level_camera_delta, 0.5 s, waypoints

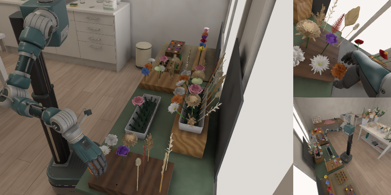R -187 744 566, 1 100 1, 86 0 -52, 72, tips 15 3 124, 21 90 126, 4 90 126, -12 91 122, -27 92 108. Base. Camera 893, 1 59 81, 100 -3 0

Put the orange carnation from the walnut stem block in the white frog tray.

R500532500500499500501t500499500i500501500m500500500r500500500l500500500
